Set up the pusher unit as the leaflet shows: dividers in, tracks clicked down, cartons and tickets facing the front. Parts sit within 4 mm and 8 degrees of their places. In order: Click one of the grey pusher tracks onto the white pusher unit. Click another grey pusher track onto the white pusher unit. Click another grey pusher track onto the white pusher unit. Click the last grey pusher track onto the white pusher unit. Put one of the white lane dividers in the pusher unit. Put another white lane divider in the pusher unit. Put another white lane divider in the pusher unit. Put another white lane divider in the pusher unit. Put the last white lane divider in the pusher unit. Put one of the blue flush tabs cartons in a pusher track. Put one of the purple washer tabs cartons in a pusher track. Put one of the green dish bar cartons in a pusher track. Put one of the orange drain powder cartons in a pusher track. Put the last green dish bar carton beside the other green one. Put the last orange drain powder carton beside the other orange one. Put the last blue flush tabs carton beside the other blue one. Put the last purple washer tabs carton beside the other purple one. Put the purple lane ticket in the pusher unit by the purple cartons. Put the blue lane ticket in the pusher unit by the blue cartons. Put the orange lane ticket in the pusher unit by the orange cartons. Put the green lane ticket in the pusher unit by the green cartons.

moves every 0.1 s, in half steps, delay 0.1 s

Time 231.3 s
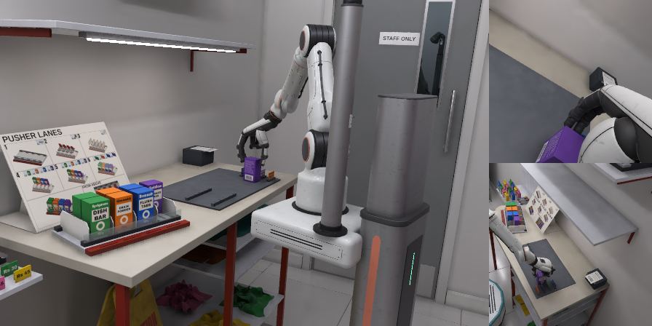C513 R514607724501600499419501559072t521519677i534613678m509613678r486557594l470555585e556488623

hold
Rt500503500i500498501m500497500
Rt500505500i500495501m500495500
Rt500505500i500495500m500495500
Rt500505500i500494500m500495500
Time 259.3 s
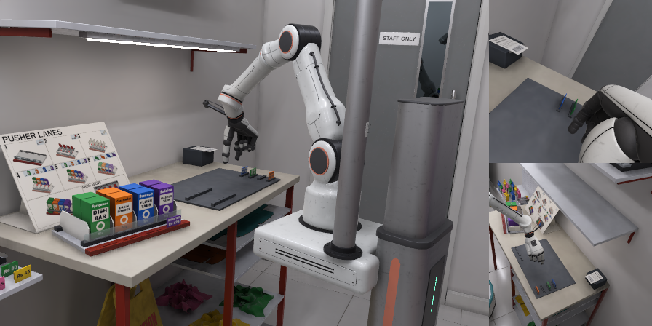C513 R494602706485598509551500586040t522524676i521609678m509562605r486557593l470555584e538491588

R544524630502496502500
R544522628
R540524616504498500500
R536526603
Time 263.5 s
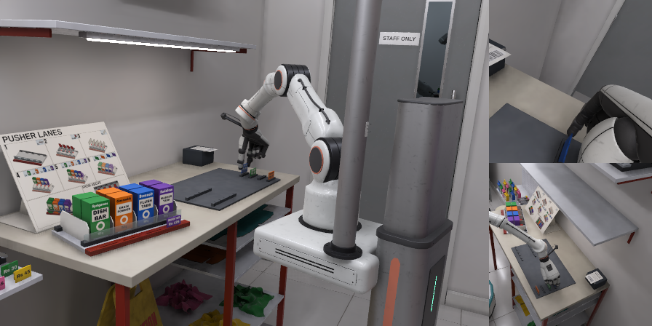C513 R506616747483598508547500588029t521531677i521601678m509562596r486557586l471557577e538519619

R491454473m500500496r499501496l500501497
R479462445m500500496r499501497l500501497
R466464413
R458464388502502500500m500501497r500502498l500501498
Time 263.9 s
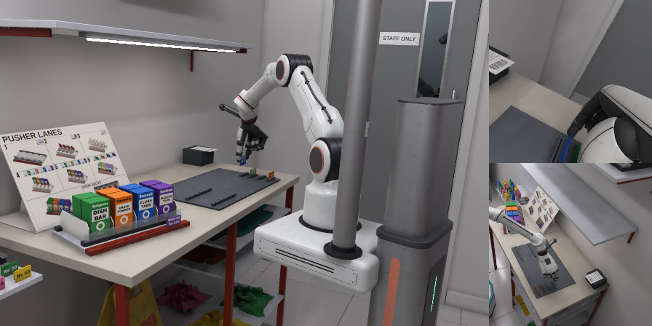C513 R503606739483598509547500588029t521531677i521601678m509562591r486558581l469558574e539511613

R455468375502504498500
R454472369500504498500
R455474375500504498500m500501500r499502499
R454474371500506498500
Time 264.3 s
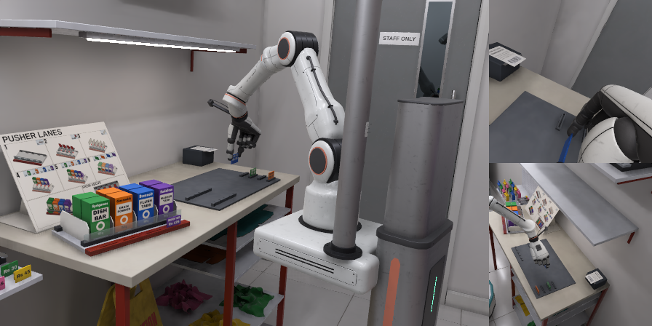C513 R494600713484598512550497587030t521531677i521601678m509563589r486560580l469559572e538495595

R452472371500506496500
R453474373499504496500
R453474373498504498500
R454472371500504498500
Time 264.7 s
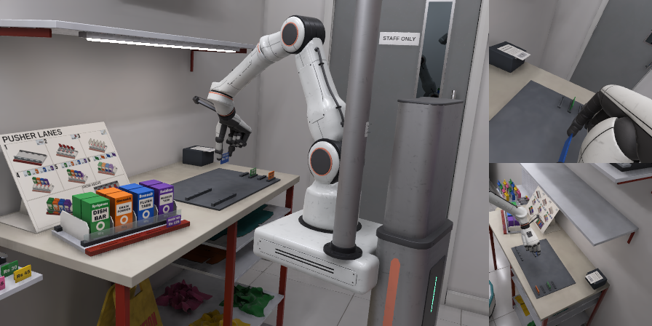C513 R485594686486598516553494585030t521531677i521601678m509564589r485561579l469559572e539486579

R454472371500506498500
R455474374498506498500
R455476375498504498500
R453476375498504498500
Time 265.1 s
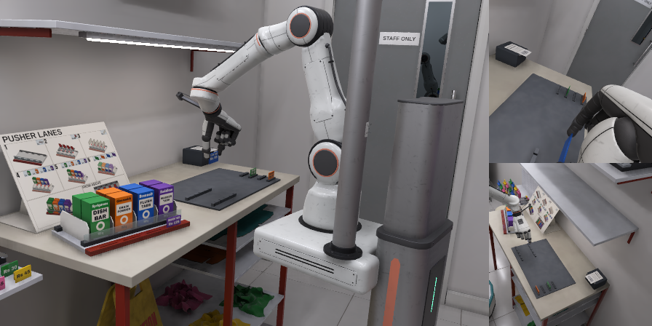C513 R475588659488597519557491582030t521531677i521601678m509564589r485561579l469559572e541481565

R453476375498504498500
R454478371498504498500
R454480371499504496500
R453484373499506496500
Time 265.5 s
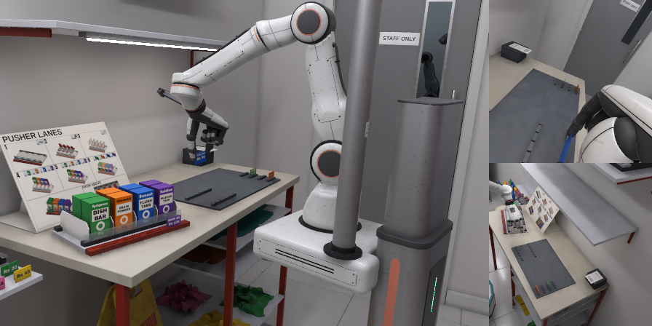C513 R466583632490597522559488580030t521531677i521601678m509564589r485561579l469559572e543480557

R452488371500506498500
R452492371500504498500
R454496371498504498500
R454504371498504498500
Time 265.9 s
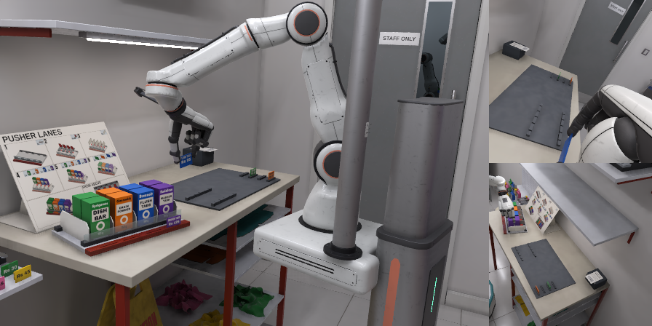C513 R456580605493597524562485577030t521531677i521601678m509564589r485561579l469559572e538481552

R454516371500506498500
R455532379500504498500
R456550384498504498500
R464572399
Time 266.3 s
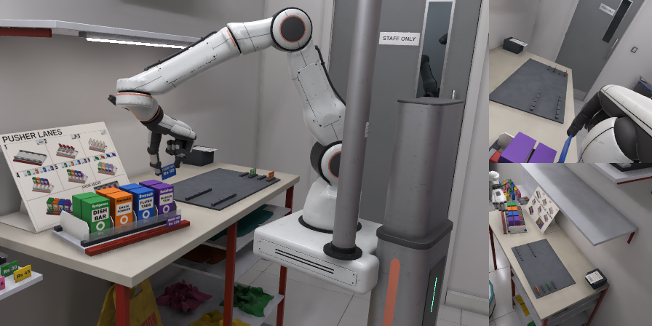C513 R446585578496596527565482574030t521531677i521601678m509564589r485561579l469559572e526485545

R472592418
R481600443
R488598466
R494582483
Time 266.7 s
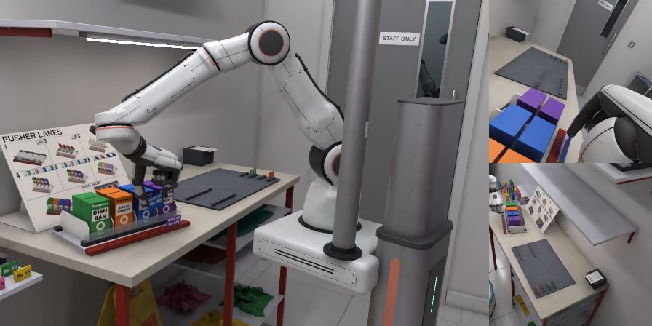C513 R441604563497596527565481573030t521531677i521601678m509564589r485561579l469559572e512494537

R499556494
R500530498
hold
R502500500
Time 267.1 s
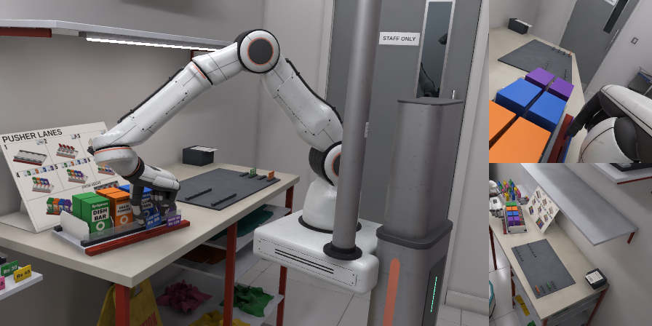C513 R440615561497596526565482574030t521531677i521601678m509564589r485561579l469559572e506499535

hold
R502498502500500500500
hold
R502500500
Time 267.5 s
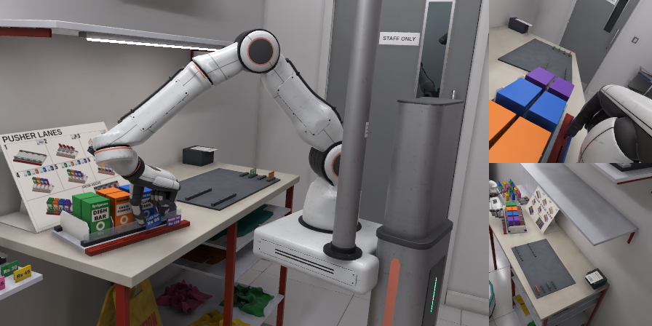C513 R440615561497597526565483574030t521531677i521601678m509564589r485561579l469559572e506499535

hold
hold
R506498503
Rt500515497
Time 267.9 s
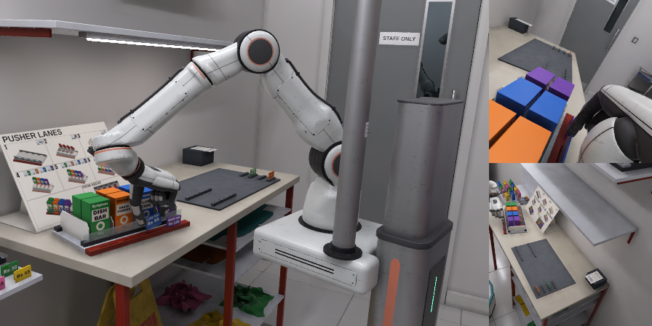C513 R440615561497597526565483574030t521531677i521601678m509564589r485561579l469559572e506499535

hold
R502500500
hold
hold
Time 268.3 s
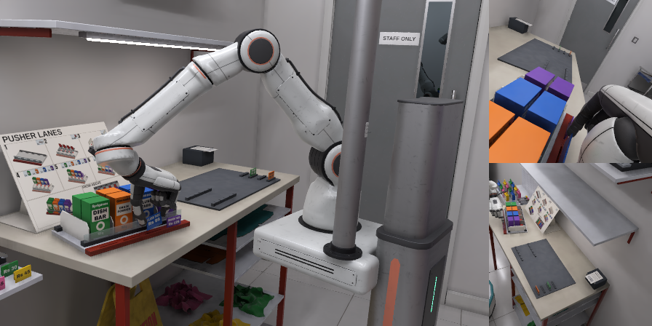C513 R440615561497597526565483574030t521531676i521601678m509564589r485561579l469559572e506499535

R502506500502500500500
R502516502504500502500
R500518502
R502512500
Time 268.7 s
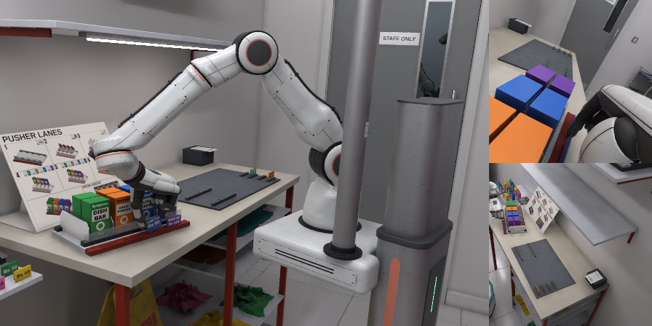C513 R440618562496596528565482574030t521531676i521601678m509564589r485561579l469559572e505500535

R500506498
R500502496
R500502498496500503500
R504502502491500507500
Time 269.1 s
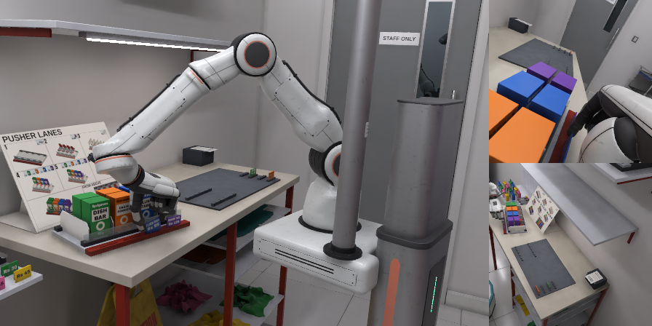C513 R440619561495596527565482574030t521532676i521602678m509564589r485561579l469559572e504501534

R505502505491500509500
R505502505491500509500
hold
hold
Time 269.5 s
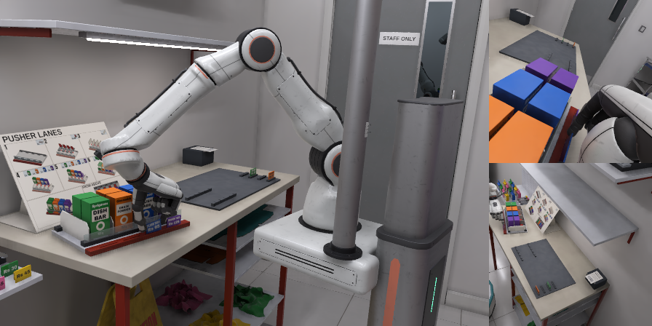C513 R440621562490597521566490574030t521532676i521602678m509564589r485561579l469559572e507498536

R502498500
hold
Rt501512498i502487497
R502500500t500504499i501495499
Rt500499500i500501500
